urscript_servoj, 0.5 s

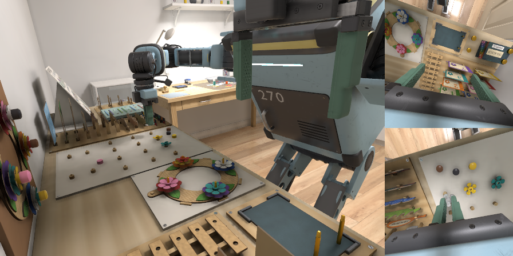R joints 128 74 -96 124 -88 89 -125, 415 -344 56, 0 0 -100, 8 100 0, 13. L joints 153 48 -99 100 -67 101 -128, 489 263 240, 0 0 -100, 0 100 0, 110. Torso joints 347. Base. Camera 713 424 298, -50 -80 -33, -83 55 -7
servoj([2.2412, 1.2836, -1.6775, 2.1665, -1.5308, 1.5608, -2.1800]) # right
rq_move(224) # right
servoj([2.6716, 0.8452, -1.7291, 1.7407, -1.1637, 1.7653, -2.2346]) # left
rq_move(0) # left
set_torso([0.347])
set_base([0.000, 0.000, 0.0000])

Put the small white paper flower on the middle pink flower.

servoj([2.2134, 0.9576, -1.6387, 2.0910, -1.5146, 1.5526, -1.8154]) # right
rq_move(229) # right
